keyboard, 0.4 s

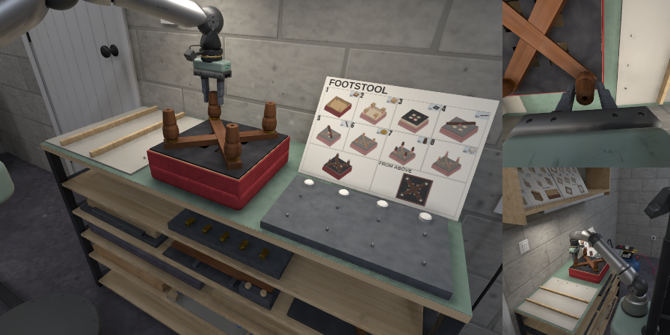R -115 275 895, 0 100 0, -87 0 49, 43. Base. Camera 457, 1 51 86, 100 -2 0

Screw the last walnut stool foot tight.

> q23
